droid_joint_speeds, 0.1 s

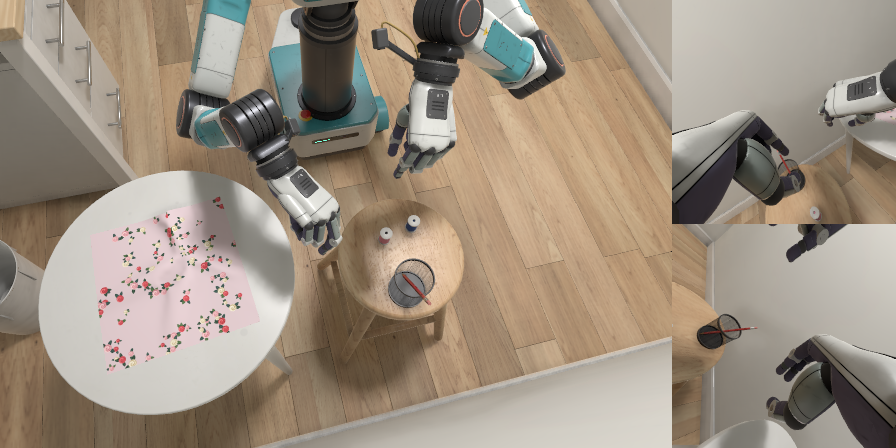R joints 57 27 -12 115 40 -85 -23, 677 -186 706, 42 -13 -90, 67 71 21, 32, tips 15 22 122, 24 70 123, 6 69 123, -9 31 78, -18 32 70. L joints 89 19 -47 115 43 -102 67, 608 -34 788, 5 -28 -96, -99 9 -8, 13, tips 15 -24 121, 16 -66 123, 6 -36 86, -9 -31 78, -18 -32 70. Torso joints 80. Camera 937 -236 1387, -38 12 -92, 24 97 3

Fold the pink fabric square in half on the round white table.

[-0.04, 0.11, 0.23, -0.01, -0.05, -0.29, 0.44, 0.69, 0.003, 0.025, -0.013, 0.000, -0.013, -0.005, -0.006, -0.018, -0.006, 0.000, -0.005, -0.013, 0.001, 0.002, -0.011, -0.09, -0.34, -0.14, -0.30, -0.24, 0.10, 0.24, 0.87, 0.000, 0.000, 0.000, 0.000, 0.000, 0.000, 0.000, 0.000, 0.000, 0.000, 0.000, 0.000, 0.000, 0.000, 0.000, 0.000]
